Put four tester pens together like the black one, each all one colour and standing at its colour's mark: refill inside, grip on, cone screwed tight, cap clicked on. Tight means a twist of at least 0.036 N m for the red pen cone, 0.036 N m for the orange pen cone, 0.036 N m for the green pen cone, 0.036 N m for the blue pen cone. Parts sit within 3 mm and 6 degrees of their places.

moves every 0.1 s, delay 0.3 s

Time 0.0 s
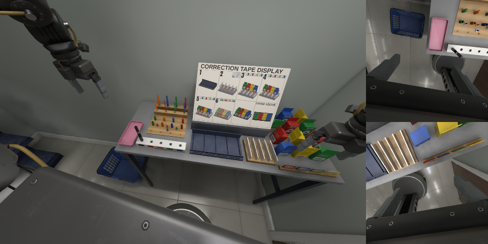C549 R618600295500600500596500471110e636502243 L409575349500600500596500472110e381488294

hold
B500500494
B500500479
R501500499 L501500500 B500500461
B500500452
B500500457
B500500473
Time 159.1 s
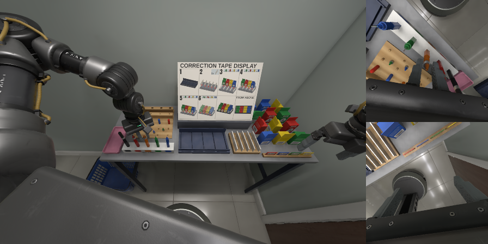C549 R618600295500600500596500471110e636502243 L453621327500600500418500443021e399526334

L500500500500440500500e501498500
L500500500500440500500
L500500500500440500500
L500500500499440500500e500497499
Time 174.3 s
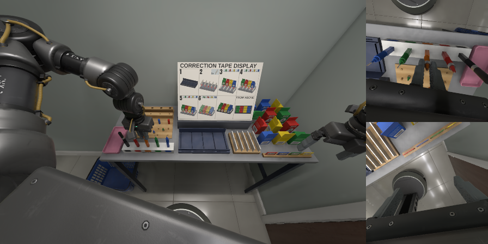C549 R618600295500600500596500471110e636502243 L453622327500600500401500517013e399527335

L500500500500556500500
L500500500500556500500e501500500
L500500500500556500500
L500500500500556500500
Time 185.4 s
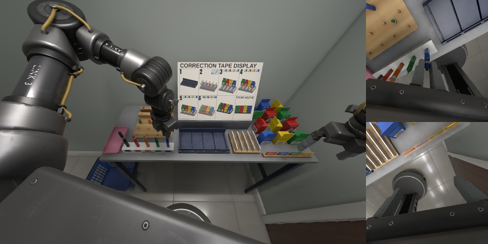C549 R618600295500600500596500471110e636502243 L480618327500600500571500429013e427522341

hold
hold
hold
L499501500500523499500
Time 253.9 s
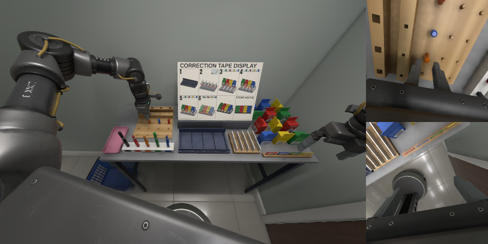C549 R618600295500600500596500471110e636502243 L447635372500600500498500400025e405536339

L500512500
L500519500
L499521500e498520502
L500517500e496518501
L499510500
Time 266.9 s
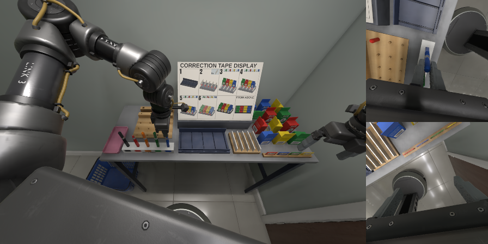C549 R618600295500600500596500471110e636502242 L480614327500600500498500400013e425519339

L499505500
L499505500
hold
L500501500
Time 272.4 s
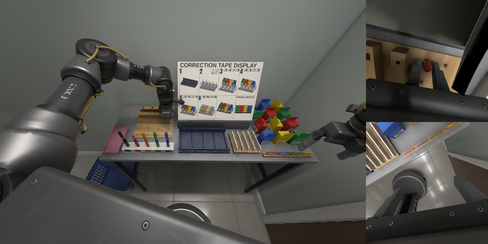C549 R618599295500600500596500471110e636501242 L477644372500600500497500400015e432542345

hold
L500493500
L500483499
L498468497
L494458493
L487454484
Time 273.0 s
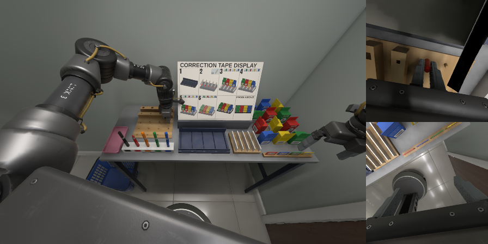C549 R618599295500600500596500471110e636501242 L477642372500600500497500400013e431542345

L480458474
L473465467e462474487
L469471463e458475484
L467477460
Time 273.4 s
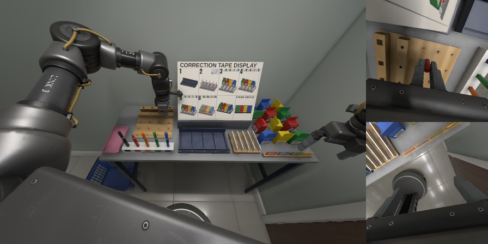C549 R618599295500600500596500471110e636501242 L474626368500600500497500400013e425532343

L466480458
L466483457
L465486457
L465489456e460494477
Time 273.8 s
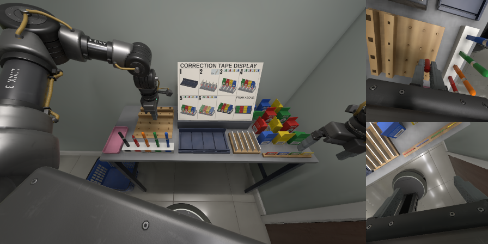C549 R618600295500600500596500471110e636502243 L462616353500600501497501400013e410523337

L466492457e463496477
L473496466e470498481
L481500476
L489502487
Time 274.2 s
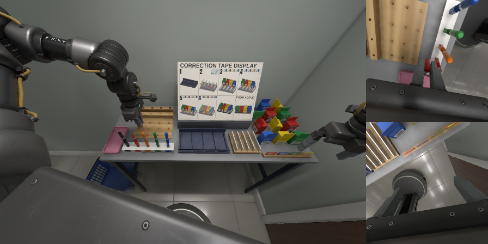C549 R618600295500600500596500471110e636502243 L448610336500600501497501400013e393520329

L495503493
hold
hold
hold
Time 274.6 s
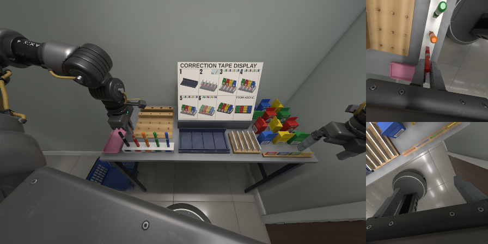C549 R618600295500600500596500471110e636502243 L441610328500600500497500400013e384520324

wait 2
L500505501
L500510501
L499513500
L499513500
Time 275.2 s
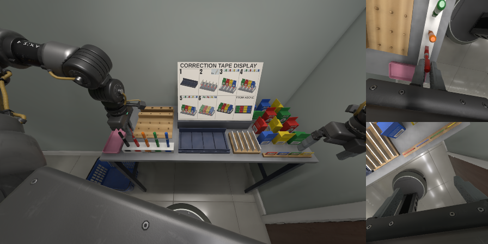C549 R618600295500600500596500471110e636502243 L441610327500600500497500400013e384520324

L500510500
L501507500
L501505500
L500505500
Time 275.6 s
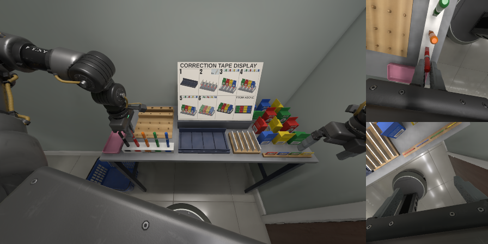C549 R618600295500600500596500471110e636502242 L440615328500600500497500400013e384523325

hold
hold
L499501500
L499499500
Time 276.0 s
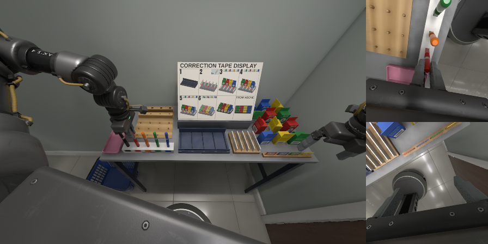C549 R618600295500600500596500471110e636502243 L440616328500600500497500400013e384525326

L500497500
L500496499
L500496499
hold
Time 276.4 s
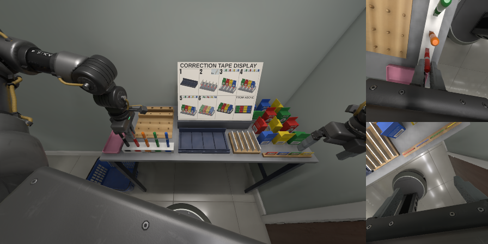C549 R618600295500600500596500471110e636502243 L440616328500600500497500400013e384525326

hold
hold
L500502500500496500500
L500504500500494500512
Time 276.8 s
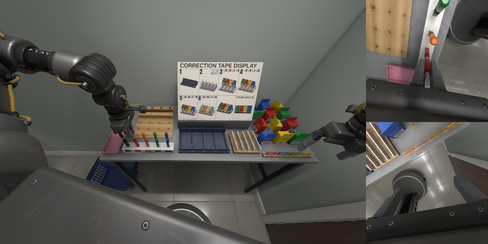C549 R618600295500600500596500471110e636502243 L440615328500600500497500400013e384524325

L500503500500495500500
hold
hold
hold
hold
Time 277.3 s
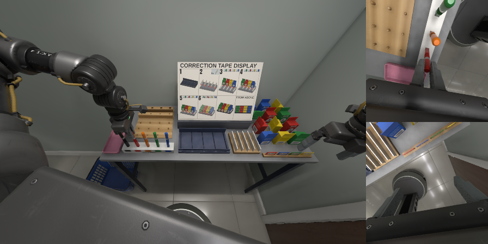C549 R618600295500600500596500471110e636502243 L440616328500600500503500400013e384525326

L500493500
L500484500
L499469500e496479488
L497458498500500500535e493471481
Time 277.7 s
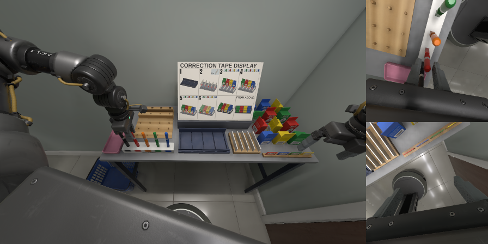C549 R618600295500600500596500471110e636502243 L440616328500600500503500400025e384525326

L489451496e486465471
L480452493e478472464
L473455492e474477460
L471461492e476483461
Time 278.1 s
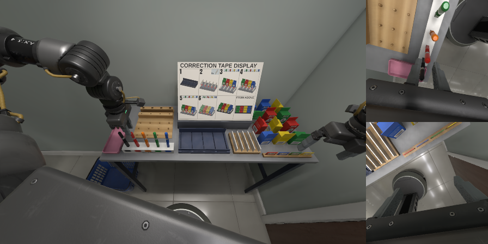C549 R618600295500600500596500471110e636502242 L440605327500600500503500400025e382518321

L479469495
L489479497
L497489499
hold
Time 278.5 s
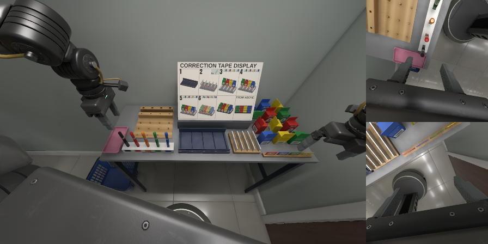C549 R618600295500600500596500471110e636502243 L431587325501600500503500400060e373508306

hold
hold
hold
hold
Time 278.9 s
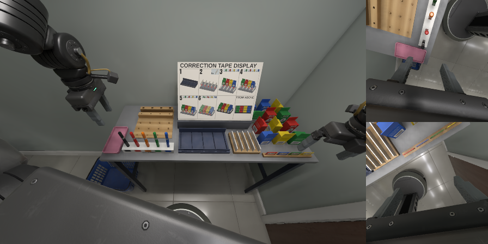C549 R618600295500600500596500471110e636502243 L428582324500600500503500400060e370506302

hold
hold
hold
hold
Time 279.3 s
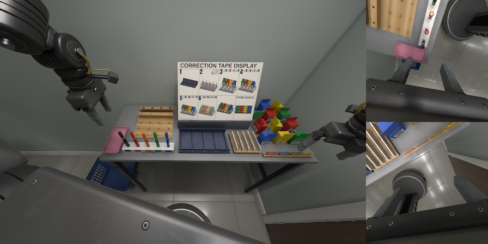C549 R618600295500600500596500471110e636502243 L428582324500600500503500400060e371506302

hold
hold
hold
hold
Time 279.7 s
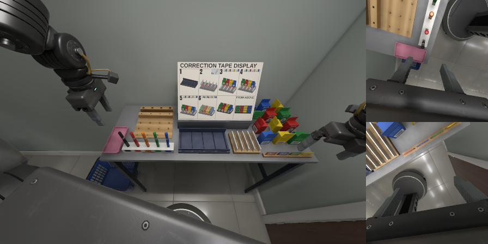C549 R618600295500600500596500471110e636502243 L428582324500600500503500400060e371506302

hold
hold
hold
hold
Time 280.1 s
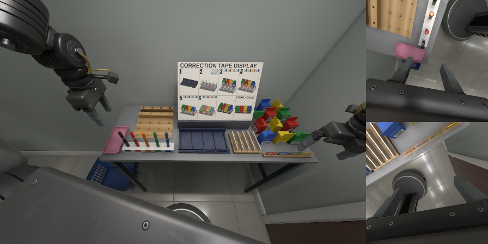C549 R618600295500600500596500471110e636502243 L428582324500600500503500400060e371506302

done
